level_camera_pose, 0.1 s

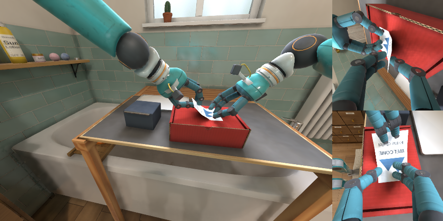R 169 173 330, -65 75 15, 18 -5 98, 21, tips 0 -20 146, 12 19 147, -12 17 145. L 95 146 345, 72 63 29, -67 74 6, 5, tips 0 12 146, 12 -10 147, -12 -12 146. Base. Head 4 27. Camera 280, 0 46 89, 100 0 0
R542543332435575515518495598021t500500500i500500500m500500500 L524536336572563529433574506005t500500500i500500500m500500500 B500500500 E500500

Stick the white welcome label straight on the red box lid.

R542545332436575514518496598023m500503502 L523536336561573531422562508017t500508499i500495500m500498500
